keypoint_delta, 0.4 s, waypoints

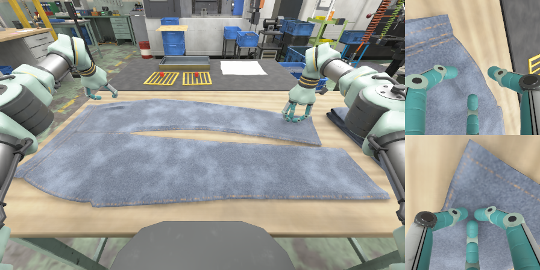R 373 387 559, 1 100 4, -29 4 -96, 12, tips 0 -17 144, 11 6 144, -11 6 144. L -427 322 664, -13 84 53, -20 -55 81, 52, tips 0 34 146, 30 -17 146, -29 -17 147. Base. Head 0 40. Camera 401, 0 65 76, 100 0 0

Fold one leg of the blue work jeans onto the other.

R500500500507500525492502476t500491503i513508504m487508504 L500500500499498504501503497t500500500i500500500m500500500 B500500500 E500501
